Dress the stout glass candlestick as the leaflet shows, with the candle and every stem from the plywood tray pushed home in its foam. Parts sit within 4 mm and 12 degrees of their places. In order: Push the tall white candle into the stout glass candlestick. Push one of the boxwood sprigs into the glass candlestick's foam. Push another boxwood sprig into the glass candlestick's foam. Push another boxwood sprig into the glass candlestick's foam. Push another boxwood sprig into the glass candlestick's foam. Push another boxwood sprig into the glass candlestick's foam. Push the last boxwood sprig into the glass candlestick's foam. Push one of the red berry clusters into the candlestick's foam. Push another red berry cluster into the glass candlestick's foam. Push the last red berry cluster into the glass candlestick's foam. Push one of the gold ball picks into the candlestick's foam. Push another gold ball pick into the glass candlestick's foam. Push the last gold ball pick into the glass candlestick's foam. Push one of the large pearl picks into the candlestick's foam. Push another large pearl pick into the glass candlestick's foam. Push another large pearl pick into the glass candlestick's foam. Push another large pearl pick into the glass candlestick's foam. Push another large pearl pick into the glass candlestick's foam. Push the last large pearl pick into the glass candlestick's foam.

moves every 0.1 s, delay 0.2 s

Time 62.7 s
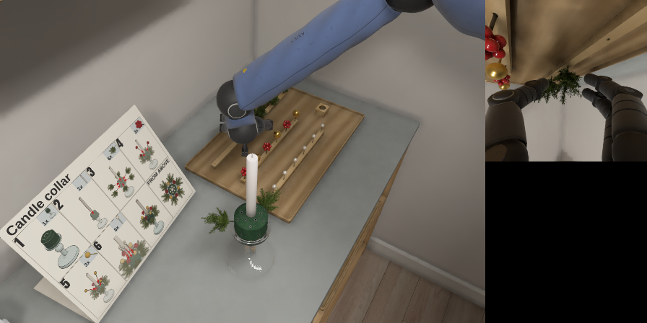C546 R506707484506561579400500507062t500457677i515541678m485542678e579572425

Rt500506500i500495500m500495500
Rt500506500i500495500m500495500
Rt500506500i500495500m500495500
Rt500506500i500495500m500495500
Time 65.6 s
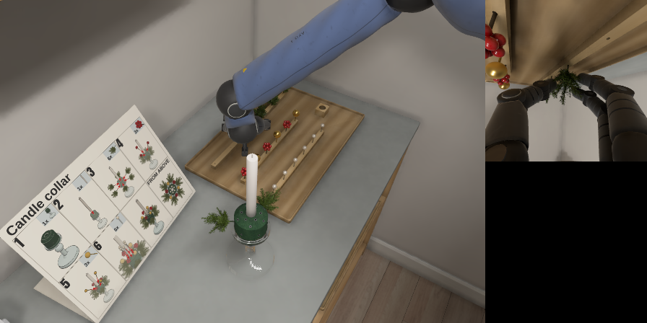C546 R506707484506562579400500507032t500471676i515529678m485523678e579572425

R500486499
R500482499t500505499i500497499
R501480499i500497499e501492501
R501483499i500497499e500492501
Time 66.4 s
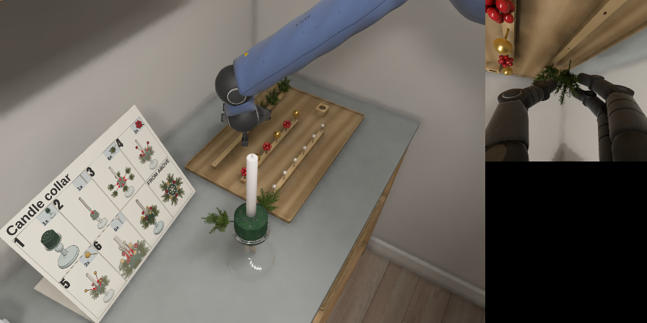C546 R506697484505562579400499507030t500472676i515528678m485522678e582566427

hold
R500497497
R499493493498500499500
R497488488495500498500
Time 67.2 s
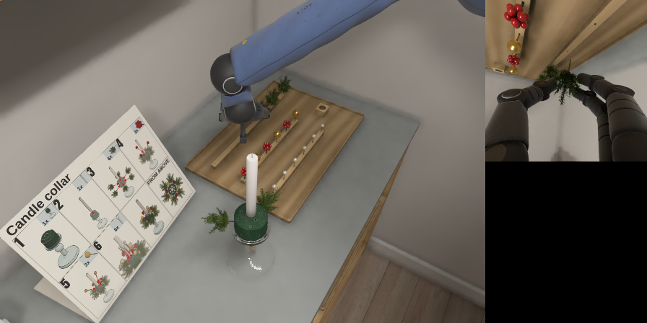C546 R505693478507570571400504506031t500472676i515528678m485522678e583563428

R492484468470491496500e517486505
R493486470469490498500i500497499e517492504
R493487472468488500500m500497499e517495504
R494489473468486502500e514500503
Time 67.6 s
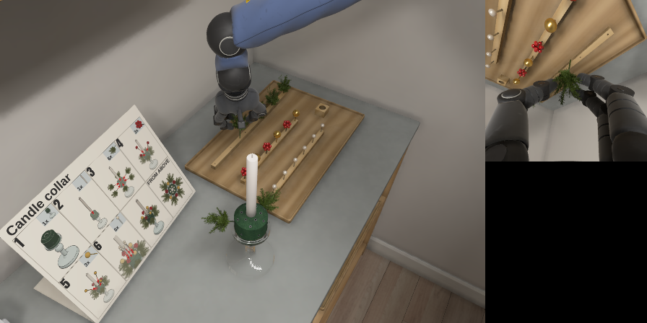C546 R501687464506592540401509493030t500472676i515528677m485522678e590555430

R494491473469485505500e513505502
R494490475470484507500e508505500
R495494475470483509500
R495495474471483511500
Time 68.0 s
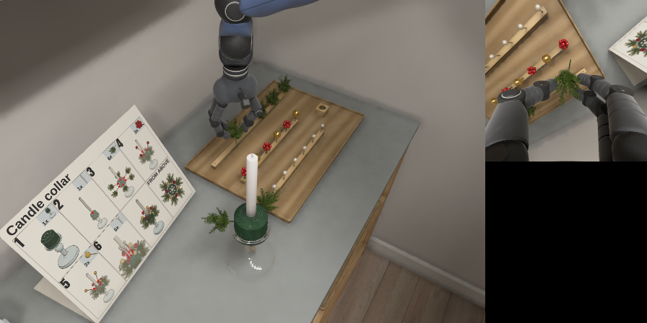C546 R498684451497600497404496471030t500472676i515528677m485522678e597553432

R495495474472483513500
R496497474472483515500
R496498473473483516500
R496500471475484517500
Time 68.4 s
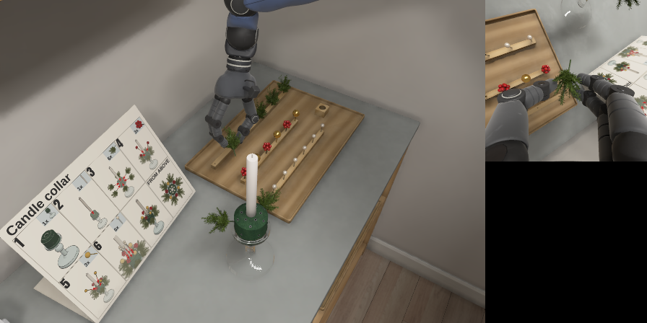C546 R495682440487589456417466455030t500472676i515528677m485522678e597557431

R495501469476485518500e460520489
R496502468476485519500e450519484
R496502466477486519500e448519481
R496504464479488519500
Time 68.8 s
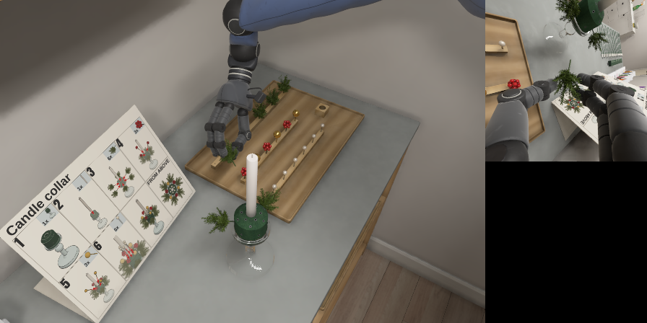C546 R492682427482563424442431457030t500472676i515528677m485522678e588565429

R499504465483490516500
R501504469487493512500
R503502476492496508500
R505502482496498504500
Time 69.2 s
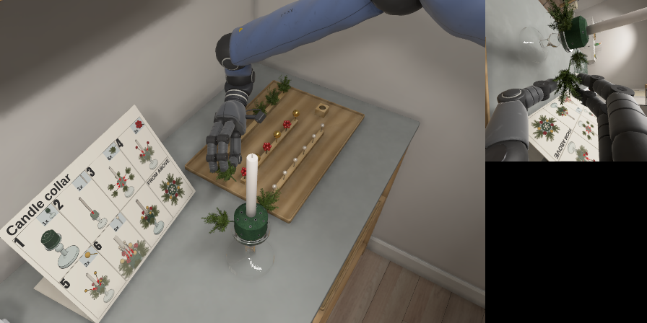C546 R490683413484536408468410471030t500472676i515528677m485522678e573572424

R504499490
Rt500502500i500498500m500498500
hold
hold
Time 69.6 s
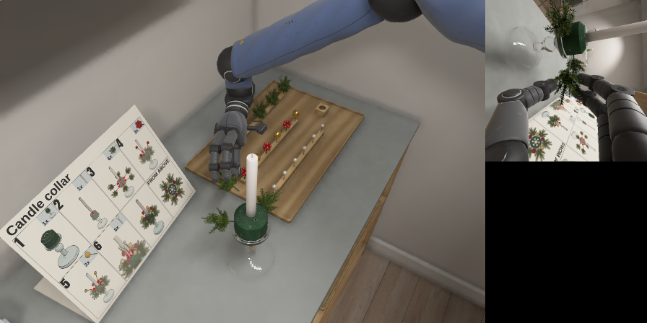C546 R492683407485530406474407475030t500472676i515528677m485522678e573575423

R500499498
hold
R501499498
R501499498
hold
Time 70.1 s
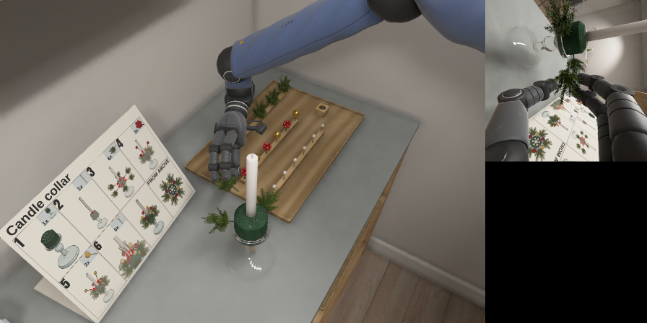C546 R491684407484529406474407475031t500472676i515528678m485522678e573575423

hold
R502500495500502501500
R504500492501505501500
R507500489502507501500
R508499488503509502500
R509499487504510502500t500505499i500497499m500497499e565522507
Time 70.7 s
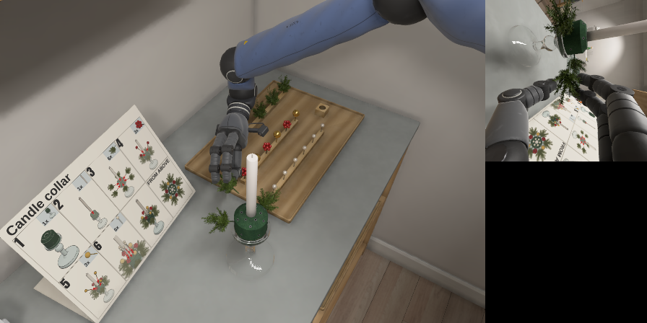C546 R492684406481530406474407476030t500472676i515528678m485522678e579577424

R509498487504511502500
R507497487503510502500i500496499m500496499
R506498488502507501500t500505499
R505498489501504501500e521512498
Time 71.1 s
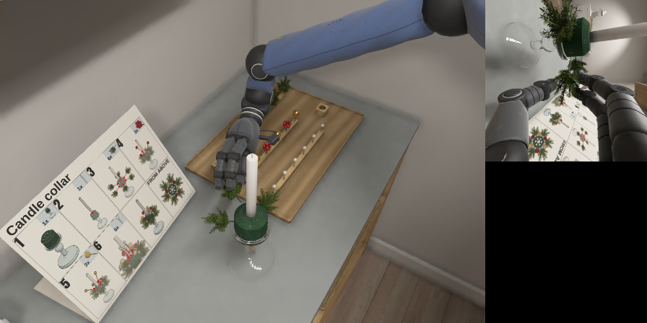C546 R495685401469534411473407474030t500473676i515528678m485522678e606586427

R504499489t500504499
R505499490t500503499i500497499m500497499
R505498491
R504498492t500504499
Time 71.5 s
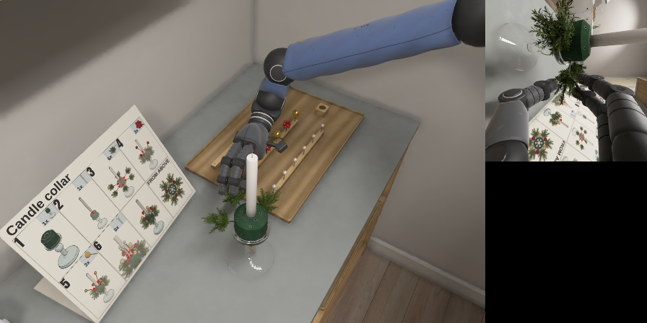C546 R497685396463536414472408474030t500473676i515528678m485522678e619590427

R503498493t500505499i500497499m500497499
hold
Rt500506499i500496499m500496499
hold
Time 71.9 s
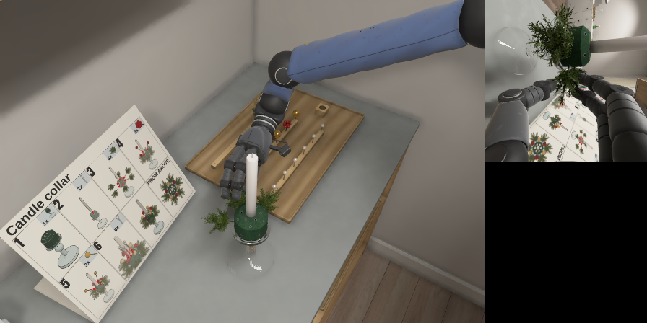C546 R498685394463535414472408474030t500472677i515528677m485521678e622591426

hold
R501498497
R502498496
R502498496
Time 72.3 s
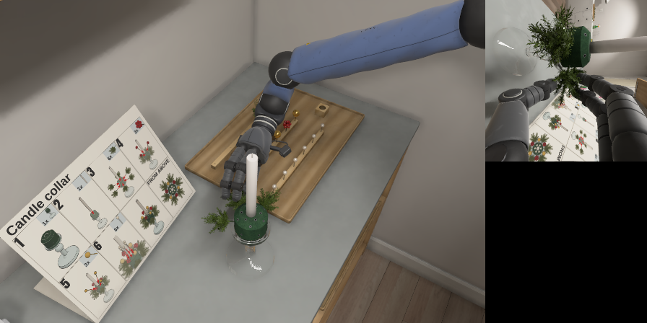C546 R498685394463535414472408474030t500472677i515527677m485521678e622591426

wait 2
Rt500504498i500497499m500497499
Rt500501500i500499500m500499500
R501498499t500499500i500501500m500501500
Rt500498500i500502500m500503500
Rt500497500i500504500m500504500
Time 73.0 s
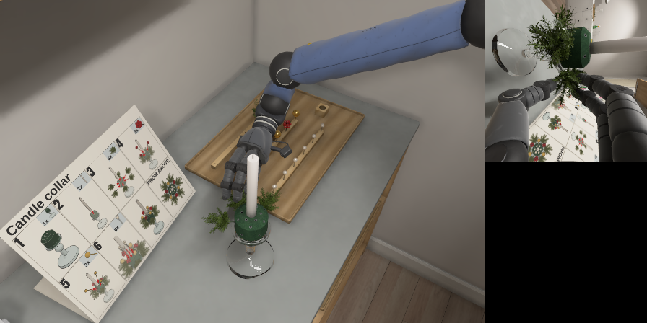C546 R499685393463535414472408474030t500472677i515527677m485521678e622591426

Rt500496500i500505500m500505500
Rt500488500i500512500m500518500
R501498500t500479499i500519500m500523500
R504495508t500484499i500514500m500519500
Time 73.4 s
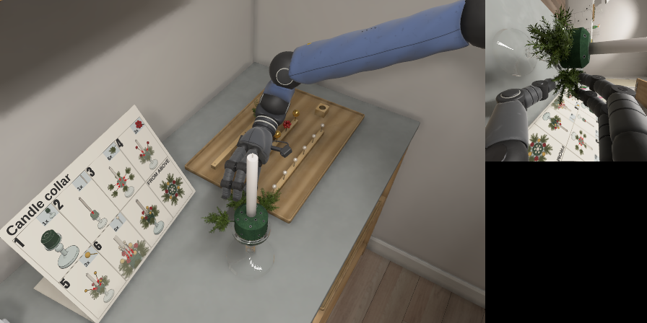C546 R499685393463535414472407474037t500468677i515531678m485524678e622591426

R507491517t500492500
R510489523i500502500
R511489524501500499500t500501500
R509490525504502495500t500501500
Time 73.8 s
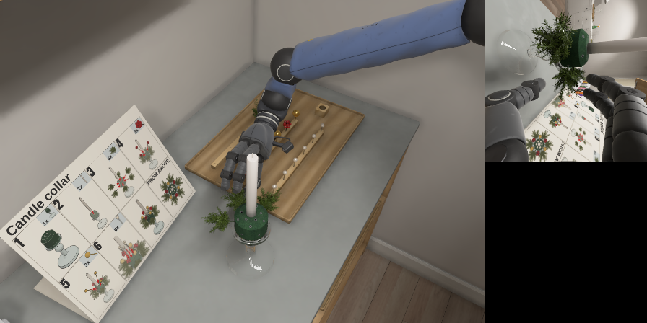C546 R500683397463535414472407474073t500451676i515546678m485545678e622589427

R507491527508504491500
R506494532513507487500
R505497536516510484500
R503498536518512482500
